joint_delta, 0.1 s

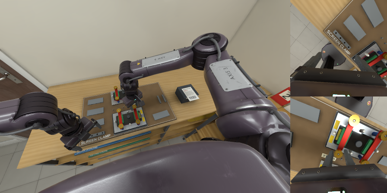R joints 97 18 -110 97 -71 5 141, 449 -38 81, 0 0 -100, -46 89 0, 34. L joints 120 56 -128 139 -70 1 -150, 316 211 118, 0 0 -100, 68 -74 0, 110. Torso joints 773. Base. Camera 126 -19 625, 57 -16 -81, -27 -96 0

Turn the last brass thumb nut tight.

R524502495512501519509500 L504501502502497505501500 T498 B500500500
